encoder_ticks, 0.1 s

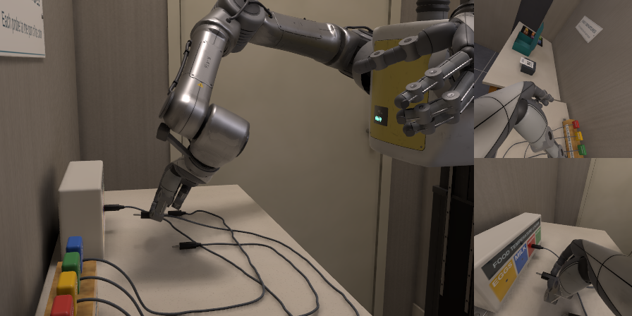R joints 108 6 -116 66 -88 89 3, 636 36 921, 50 -5 -87, -9 -100 1, 0, tips 18 39 121, 19 62 122, 7 49 67, -11 47 60. L joints -44 85 74 144 -117 85 -19, 411 453 1185, 91 -19 -36, -4 -93 38, 104, tips 9 10 133, 25 -112 135, 7 -113 135, -11 -113 131. Torso joints 707. Camera 714 985 1206, -24 -95 -18, -97 24 0
3281,2111,732,2805,1044,3064,2078,0,18,39,121,19,62,122,7,49,67,-11,47,60,1545,3018,2895,3687,715,3011,1834,104,9,10,133,25,-112,135,7,-113,135,-11,-113,131,707

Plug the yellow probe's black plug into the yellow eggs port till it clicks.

3257,2068,729,2690,1041,3067,2022,0,20,60,111,23,43,111,7,48,67,-11,47,60,1546,3018,2896,3688,715,3011,1834,104,9,10,133,25,-112,135,7,-113,135,-11,-113,131,707
